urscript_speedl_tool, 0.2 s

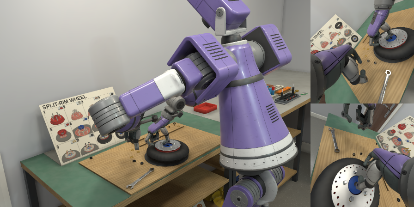R -15 647 1346, 6 100 -5, -98 5 -17, 24, tips 16 20 107, 17 72 108, 6 45 64, -10 43 57. L -111 587 1218, 0 100 0, 24 0 -97, 13, tips 17 -27 107, 17 -67 108, 7 -44 74, -10 -40 66. Base. Camera 709, -1 31 95, 100 5 0

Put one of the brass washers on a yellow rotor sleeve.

speedl(in_tool([0.000, 0.000, 0.000, 0.00, 0.00, 0.00]), a=5) # right
rq_move(175) # right
set_thumb([0.005, 0.009, -0.004]) # right
set_index([0.000, 0.000, 0.000]) # right
set_middle([0.000, 0.003, 0.013]) # right
set_ring([0.000, -0.008, 0.019]) # right
speedl(in_tool([0.000, 0.000, 0.000, 0.00, 0.00, 0.00]), a=5) # left
rq_move(220) # left
set_thumb([0.000, 0.000, 0.000]) # left
set_index([0.000, 0.000, 0.000]) # left
set_middle([0.000, 0.000, 0.000]) # left
set_ring([0.000, 0.000, 0.000]) # left
set_base([0.000, 0.000, 0.00])
